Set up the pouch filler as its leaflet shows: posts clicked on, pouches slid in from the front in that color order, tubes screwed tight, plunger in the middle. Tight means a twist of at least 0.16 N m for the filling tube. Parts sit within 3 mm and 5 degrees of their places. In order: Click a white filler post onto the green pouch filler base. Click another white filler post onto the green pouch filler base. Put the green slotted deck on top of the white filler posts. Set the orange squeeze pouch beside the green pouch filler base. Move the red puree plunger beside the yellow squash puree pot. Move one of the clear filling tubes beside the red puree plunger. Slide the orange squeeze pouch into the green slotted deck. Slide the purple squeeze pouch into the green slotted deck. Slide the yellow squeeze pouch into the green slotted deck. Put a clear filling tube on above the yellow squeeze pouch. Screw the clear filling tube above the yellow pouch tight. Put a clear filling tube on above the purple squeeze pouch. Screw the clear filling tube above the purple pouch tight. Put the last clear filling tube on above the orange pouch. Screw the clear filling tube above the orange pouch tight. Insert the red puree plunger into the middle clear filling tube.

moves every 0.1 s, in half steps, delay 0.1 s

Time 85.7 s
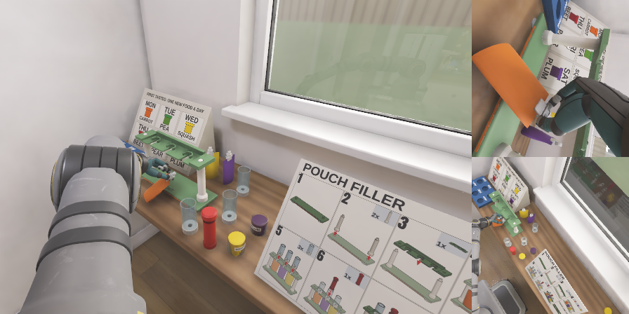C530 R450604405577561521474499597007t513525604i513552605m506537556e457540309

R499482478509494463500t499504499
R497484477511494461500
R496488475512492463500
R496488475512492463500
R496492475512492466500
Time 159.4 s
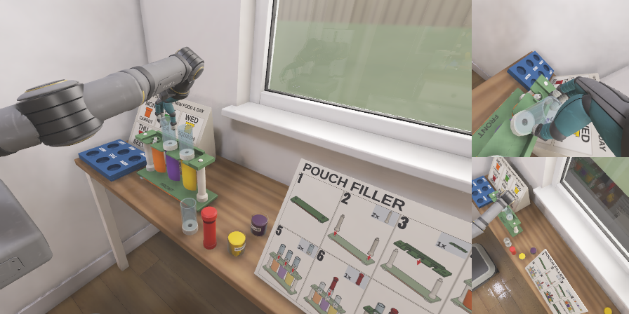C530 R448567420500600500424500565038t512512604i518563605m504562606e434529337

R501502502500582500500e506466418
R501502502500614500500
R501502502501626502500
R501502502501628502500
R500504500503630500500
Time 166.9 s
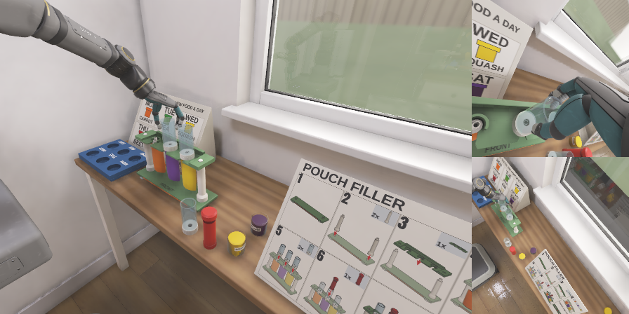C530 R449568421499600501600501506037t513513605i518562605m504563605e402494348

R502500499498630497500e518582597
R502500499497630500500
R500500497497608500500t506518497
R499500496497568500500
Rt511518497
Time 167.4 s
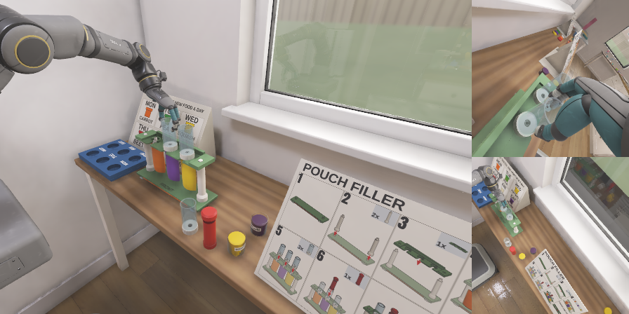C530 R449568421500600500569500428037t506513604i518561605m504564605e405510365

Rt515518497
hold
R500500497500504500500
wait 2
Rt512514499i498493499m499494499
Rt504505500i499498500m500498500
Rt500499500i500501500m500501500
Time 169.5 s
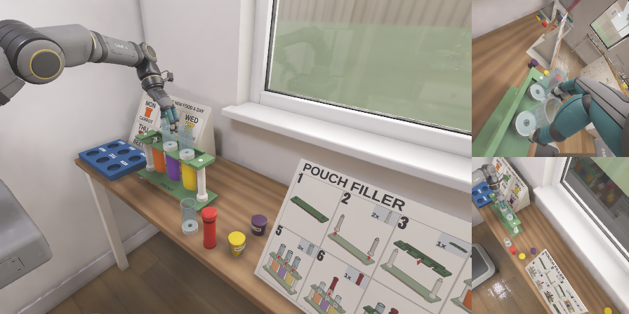C530 R449568421500600500563500422058t512504605i518575606m503575605e405511366

R502462499500498500500
R503426498500492500500
R508406484500470500500
R516414465500446500500
R531448434500424500500
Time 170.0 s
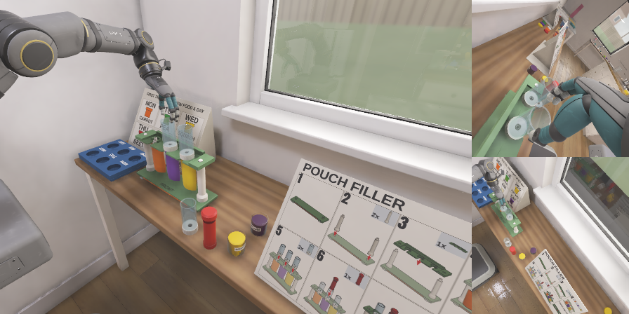C530 R450556419500600500573500431058t512504604i518575606m503575605e403504361

R544484405500414500500
R550514383500410500500
R551530374500412500500
R551538372498412501500
R551542374498412501500
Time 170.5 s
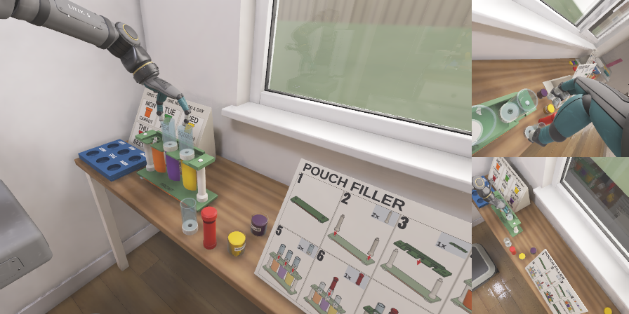C530 R460557397500600500599500487058t512504604i518575606m503575605e394485334

R547548382498412501500
R545554394501414502500e484488445
R542566409502412499500e524502442
R540582423502410499500
R531600444502410496500
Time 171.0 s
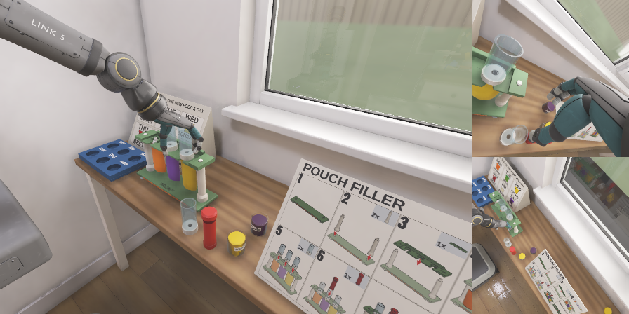C530 R468570375498600499587502549058t512504604i518575606m503575605e393483321

R520616467503410498500
R509622486503420498500
R505620496503436498500
R500590500502458499500
R500552500
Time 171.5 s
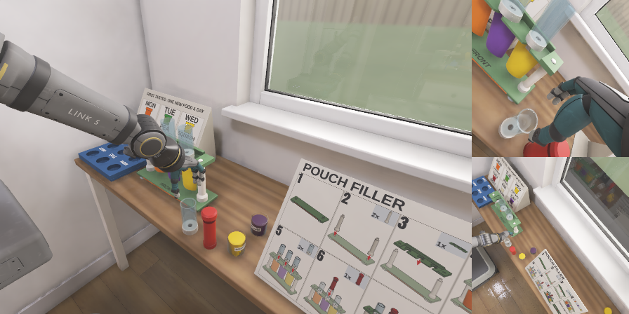C530 R471594371499600500551500586058t512504604i518575606m503575605e416500302

hold
hold
hold
hold
R498526501
R498552501
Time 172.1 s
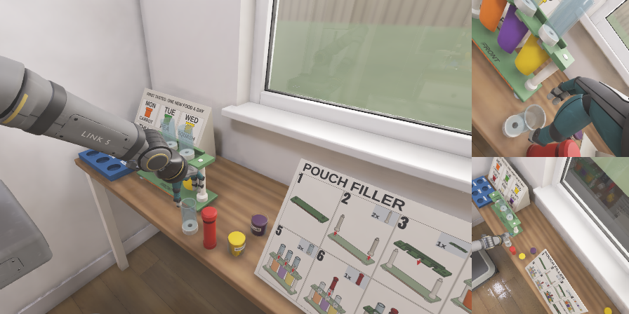C530 R471597371500600500548500588058t512504604i518575606m503575605e418503301

R498564501
R498558501
R498538501
hold
R500506500
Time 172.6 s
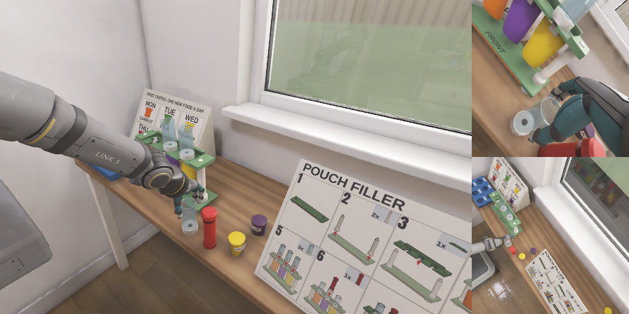C530 R470607371499600500548500588058t512504604i518575606m503575605e423507303

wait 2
Rt500503500i499498500m500497500
R500500500t500505500i499496500m500495500
Ri500496500m500495500
R500502500t500505500i500496500m500495500
Rt500504500i500496500m500495500
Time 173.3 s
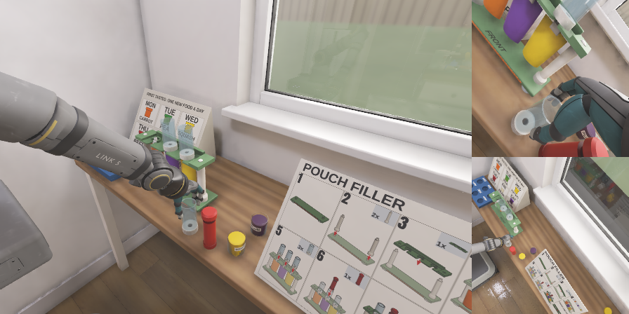C530 R470607371500600500548500588050t512508605i518571606m503570605e423507303

Rt500504500i500495500m500495500
Rt500504500i500495500m500495500
Rt500504500i500495500m500495500
Rt500499500i500495500m500499500
Rt500503500i500498500m500499500
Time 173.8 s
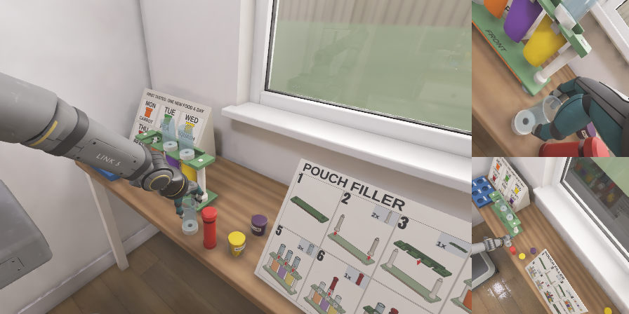C530 R470608371500600500548500588040t513512605i518565606m503564606e423507303

Rt501510499i500495499m500498499
Rt501516498i500493499m500496499
R500492500
R500458500t501515497i500490498m501494498
R496422495502496499500
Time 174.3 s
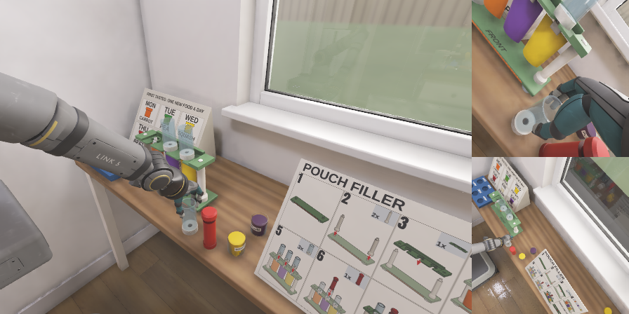C530 R470607371499600500548500588038t513514605i518564606m503564605e422507303

R474414472500482500500
R447426452500464500500
R424434472500446500500
R414432512500434500500
R418428557500432500500
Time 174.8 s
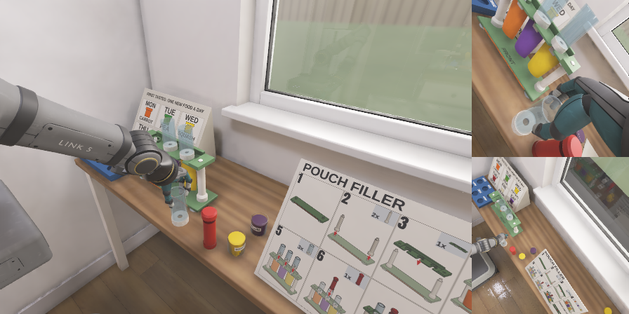C530 R461592366500600500529500596038t513513604i518563605m504563605e413504289

R424426582500436500500
R430424597501440502500
R433424600501444502500
R432426603501446502500
R435426604500446500500
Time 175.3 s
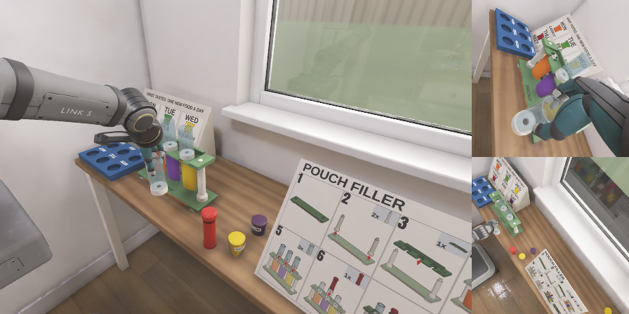C530 R446576383500600500485500599038t513513604i518563605m504563605e417505294

R435426604500446500500
R435426604500446500500
R435426604501444502500
R439428606501444502500
R447430610501442502500
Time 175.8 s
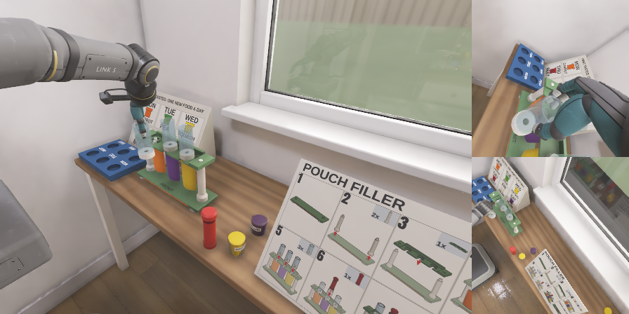C530 R433561405500600500448500586038t513513604i518563605m504563605e425507313

R461436614500442500500
R491456612500444500500
R520480607502448499500
R531522582500460500500
R524566552500476500500
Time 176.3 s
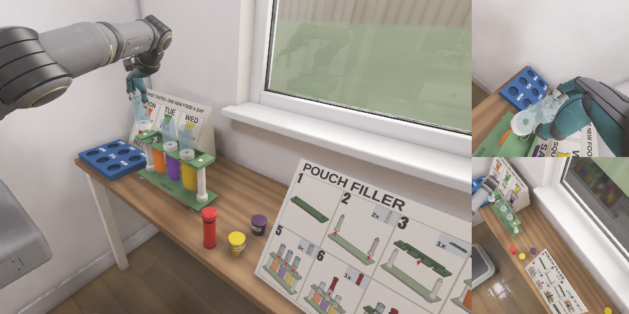C530 R430551427500600500419500558038t513513604i518563605m504563605e426517345

R514574525500488500500t502515498m500495500
R509552508502496499500
hold
hold
hold
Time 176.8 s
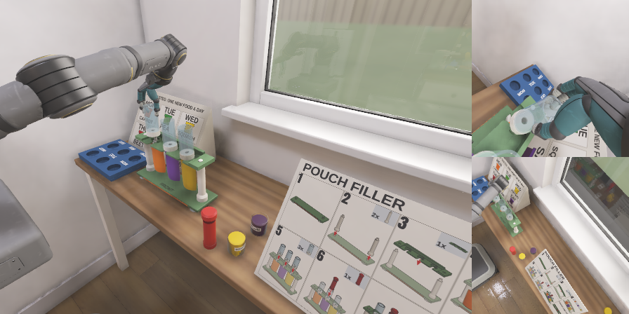C530 R432562432500600500414500552038t513513605i518564605m504563606e426522349

hold
R502508503
R503516508
R503522508
R504522505
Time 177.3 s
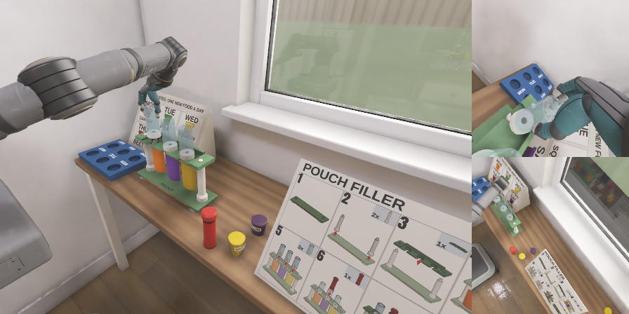C530 R432564433500600500414500552038t513513605i518564605m504563606e426523350

R503520500e506514498
R500520500
R500514500
hold
hold
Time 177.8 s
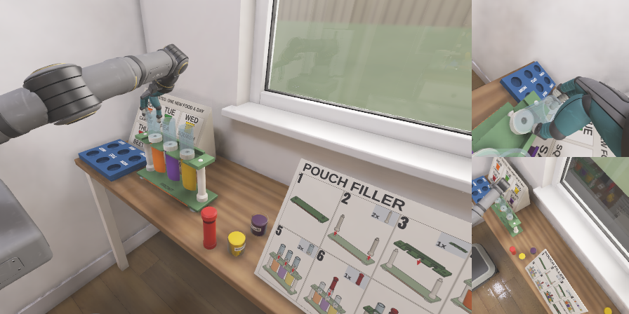C530 R433567433500600500415500552038t513513605i518563605m504563606e427525350

hold
hold
hold
hold
hold
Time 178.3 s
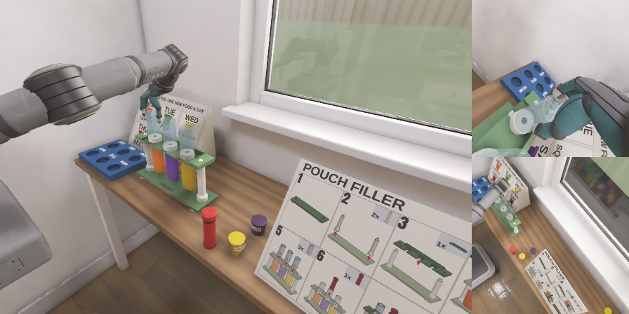C530 R433567433500600500414500552038t513513605i518563605m504563606e427525350

hold
R502502499500540500500
R504502499499582498500
R503502498500614500500
R502502496500626500500
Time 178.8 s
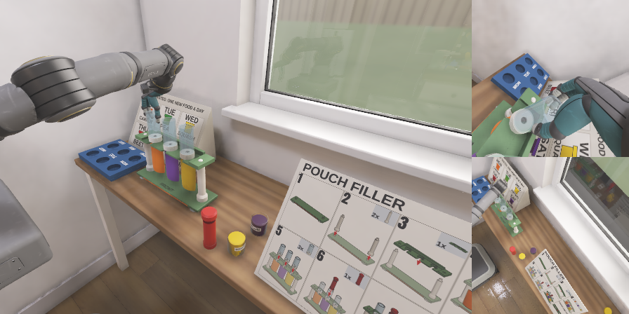C530 R433567433501600499437501578038t513513605i519564605m504563606e428518341

R502502496501630502500
R501504494501630502500
R501506494503630500500e376380511
R502506493502628499500
R504504495502630499500
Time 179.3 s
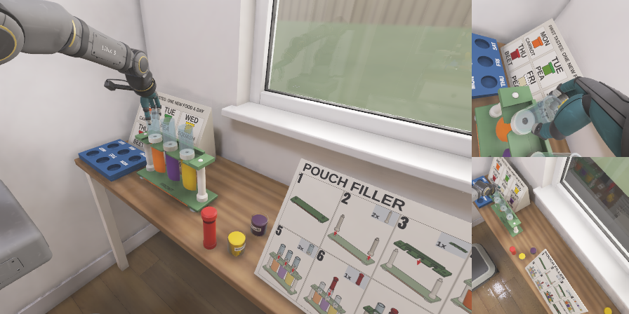C530 R432568433500600498524502597037t513513605i519563605m504562606e409494337

R505500496502630499500
R505498496503630498500
R505500496502630496500
R503500498502630496500e472524569
R500500497499632496500
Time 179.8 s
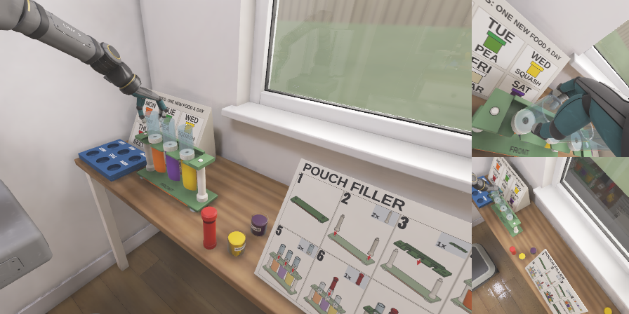C530 R433568432498600500592502539038t514513605i519563605m504563606e391490349

R500500497499632496500
R499502498498630497500
R496502498499630498500
R496502498497622500500
R496502498497588500500
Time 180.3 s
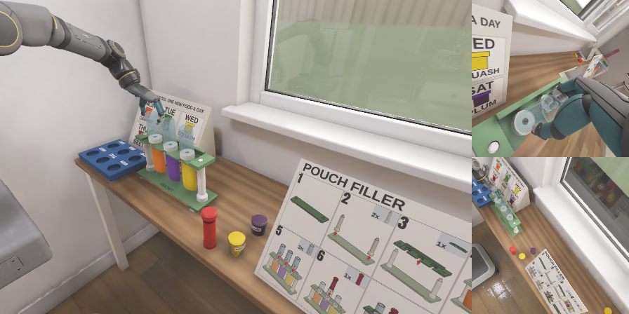C530 R433568432500600501587501450038t513513605i519563605m504563606e391504367

R496502498497548500500
hold
hold
hold
hold
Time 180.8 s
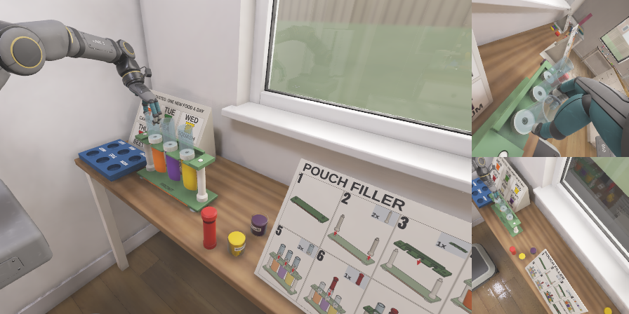C530 R432568432500600500574500433038t513513605i519564605m504563606e392510372

R500500500500496500500t501508499i499495499m500497499
R500500500500492500500t500499500i500499500m500499500
R502500499500482500500i500501500m500501500
R503500500500468500500t500498500i500501500m500502500
R504500502500436500500t500498500i500502500m500503500e501446454
R505500504500402500500t500497500i500502500m500503500
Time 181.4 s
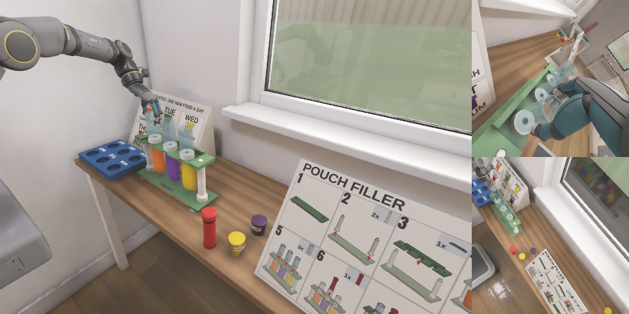C530 R433568432500600500585500447042t514511605i518566605m504565606e391506369

R502498503500376500500t499494500i500506500m500508500
R500498503500364500500m500506499
R497498502500360500500t499498500
R497498502500360500500i499501500
R496498501500362500500
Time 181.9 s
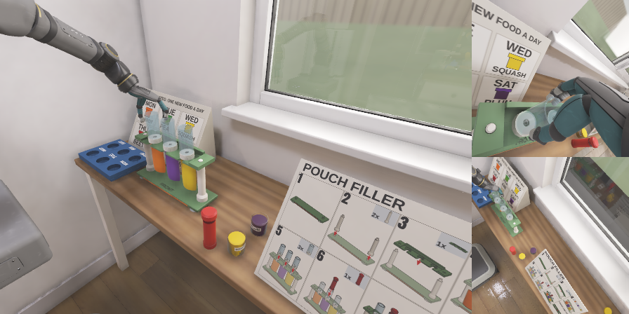C530 R432568433500600499593501537053t513506605i518572605m504572605e391491351

R496500498501364502500
R499500498501366502500e586508431
R502498499503368500500
R504494499506366501500
R507488500507364502500
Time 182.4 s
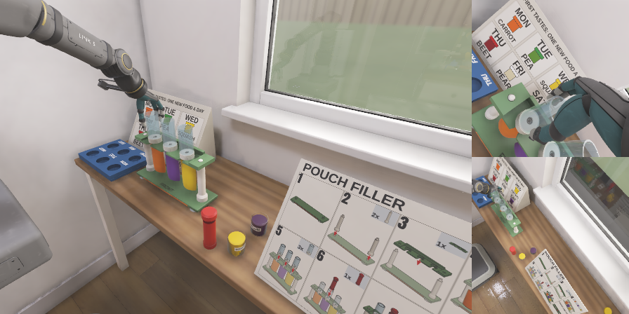C530 R431570433501600496523503597053t513506605i517572605m504572605e408493338

R509484498505362504500
R508486497505362504500
R506494495504360505500
R506500495501362504500
R504504495501396504500
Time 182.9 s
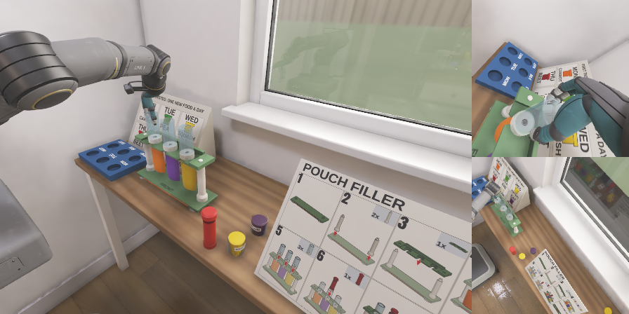C530 R432567433502600500431501573053t513506605i517572605m504572605e428518341

R501504494501438504500
hold
R500500497498492501500
hold
hold
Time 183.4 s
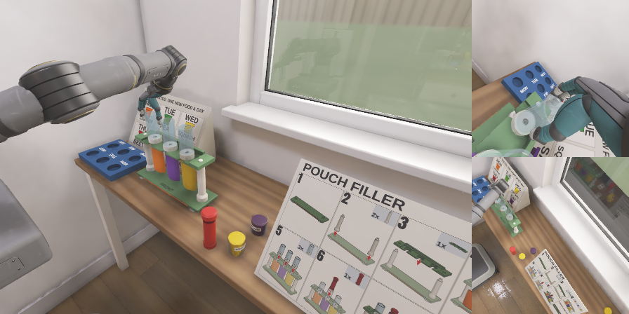C530 R432568432500600500414500551053t513506605i517572605m504572605e428524348

hold
Rt500504500i500495500m500496500
Rm500495500
Rt500504500i500495500m500495500
R500498497t500504500i500495500m500495500
Rt500504500i500495500m500495500
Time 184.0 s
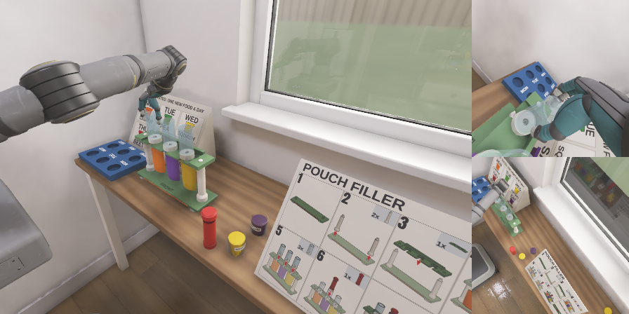C530 R432568432500600500414500551044t513510605i517566605m504567605e428524348

Rt500504500i500495500m500495500
Rt500499500i500499500m499500500
Rt500505499i500497499m500499499
Rt501512498i500493499m500497499
Rt501517497i500489498m500495499
R500500500500516500500e508498484
R501500502500554500500t501516497i500488498m500493499
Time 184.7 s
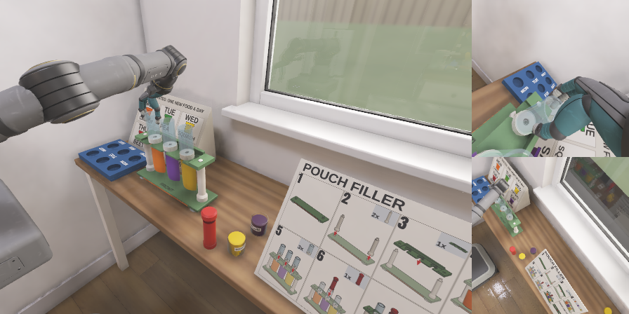C530 R432568432500600500415500553038t512513604i518563605m503564605e428524348

R500498503500592500500
R500498503500616500500
R498500501501626502500t502517497
R498502501503628500500
R498502501502628499500
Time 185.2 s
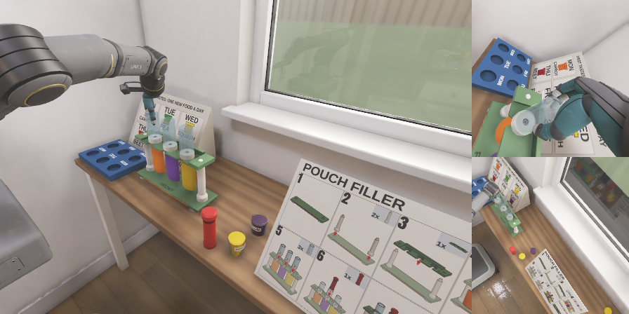C530 R432568433500600499475501597037t512513604i519562605m503563605e424507334

R500504500500630500500
R503502500502630499500
R503500500503630500500e361440562
R506496501504630499500
R506498501503632498500t505517497i499489498m501494499
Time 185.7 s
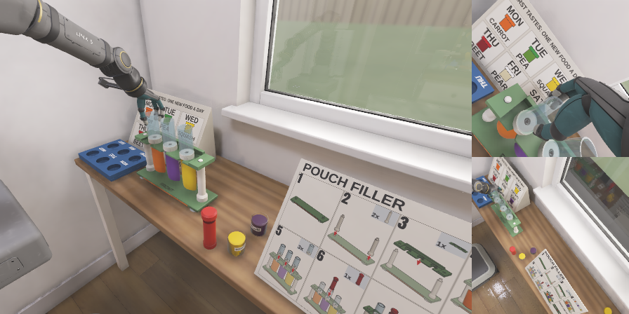C530 R432569433498600498562502579037t511513604i519562605m503563605e396489343

R506498501502632496500
R506498501501632494500
R504498502499630496500
R503498500499630496500
R502500499499630498500
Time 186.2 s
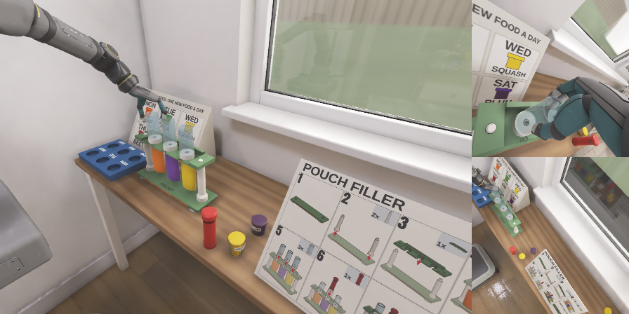C530 R433568433499600500600501498037t513513604i518562605m504563605e390495358

R503500498499630498500e512598593
R502500499499616498500
R500500497497578500500t507517497
Rt510518497
Rt513518498i497490498
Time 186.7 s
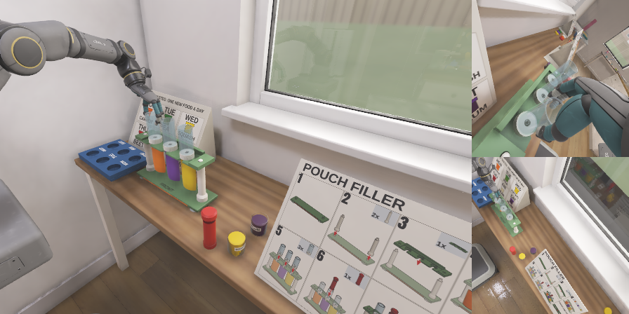C530 R433568433500600500576500435037t505514604i520561605m504564606e392512373

Rt515518498m499492498
Rt516518497
hold
Rt512515498i498491498m500494498
Rt505506500i499496499m500497499
Rt499500500i500501500m500501500
Rt500499500m500501500
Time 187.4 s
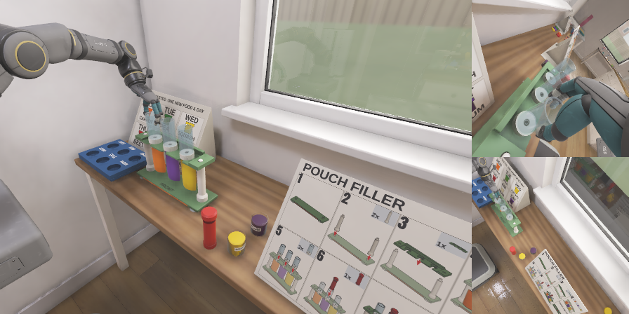C530 R433568433500600500575500434039t505513604i518563606m504565605e392512373

Rt501498500i500502500m500502500
Rt501498500i500502500m500502500
Rt501496500i500505500m500504500
Rt504492500i500510500m500509500
Rt505493501i499509500
Rt505496501
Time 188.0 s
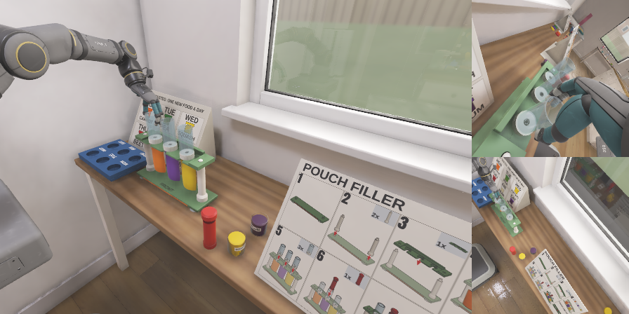C530 R433568433500600500574500433053t508506604i519572606m504572606e392512373

Rt504499500
hold
Rm499500500
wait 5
R504500499
hold
hold
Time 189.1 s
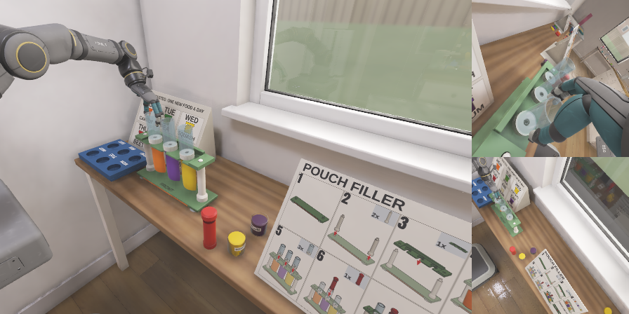C530 R433569433500600500574500433059t512504604i518575606m503575605e392513373

R502498499
hold
hold
R502462499t500501500i500501500
R505424496502496499500t500506500i500498500m500498500
R520402483502482499500t500501500i500499500
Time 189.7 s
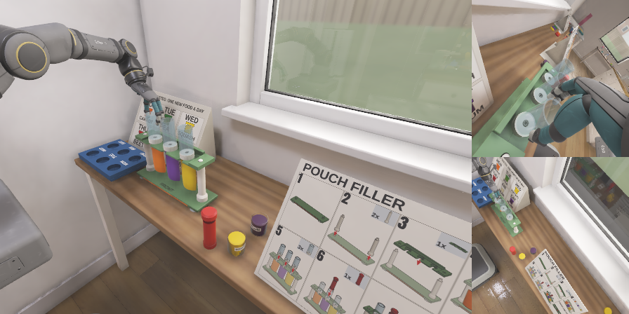C530 R434564433500600500575500433057t512505604i518575606m503575605e392512373

R540406467500468500500t500504500i500498500
R569436446500458500500t500499500
R592468429500454500500
R606494418500452500500t500498500
R612506413500452500500
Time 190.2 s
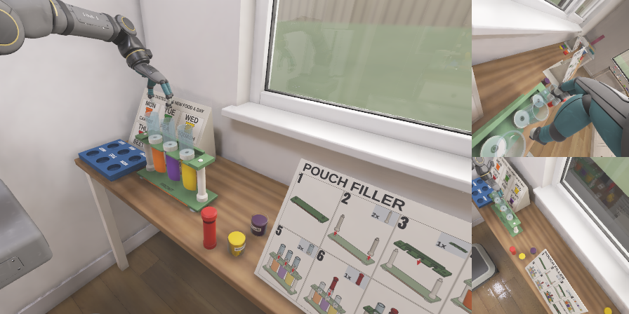C530 R447552422500600500590500456054t512506604i518573606m503573605e394497359

R614512412500454500500
R614514412500456500500
R614514412500456500500
R614514412500456500500
R614512412502456499500e532492446
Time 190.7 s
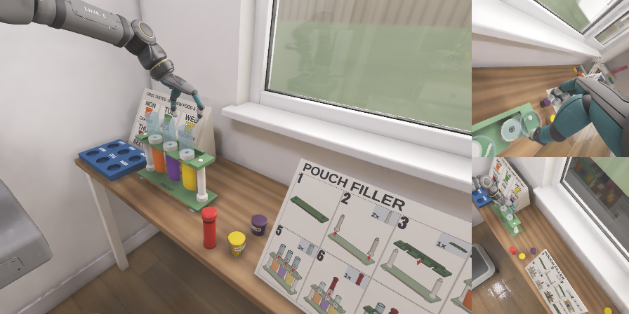C530 R471555404499600500599501488055t512506604i518573606m503573605e397490345

R614512412502454499500e538498447
R612512409502454499500e545504446
R605514404500452500500
R585512394502448499500
R558510381500444497500
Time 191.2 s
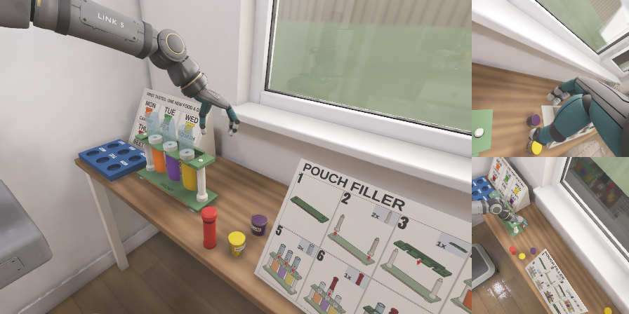C530 R493558385499600500598501522055t512506604i518573606m503573605e406491333

R512510376500444497500
R472514376500444497500
R448540391500444500500
R445570414500442500500
R461602444500444500500
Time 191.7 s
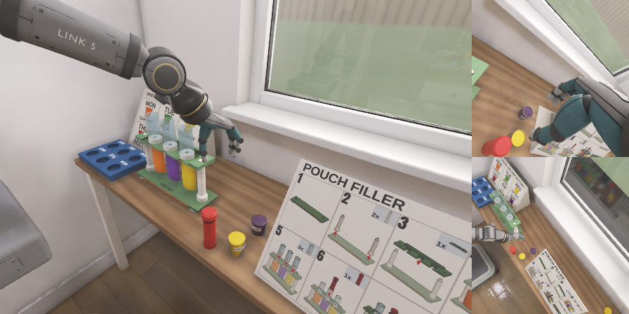C530 R489564362500600500581500558055t512506604i518573606m503573605e403488314

R478622471500450500500
R492628489500458500500
R496622498498468501500
R498586501500480500500
hold
